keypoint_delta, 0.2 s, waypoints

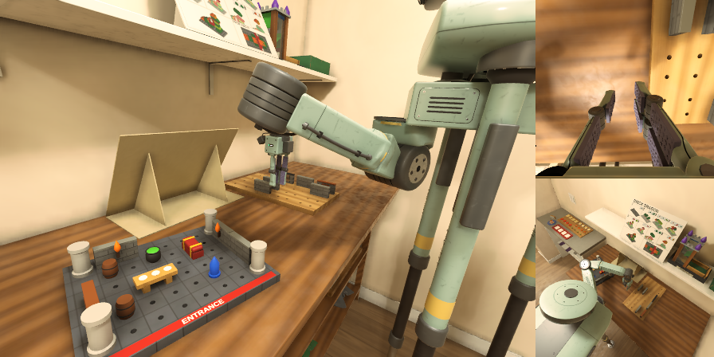R 43 241 802, 0 100 -1, 62 1 78, 27. Base. Camera 355, 2 28 96, 100 -6 0

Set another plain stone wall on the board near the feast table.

R490500549500500502500500502 B500499500
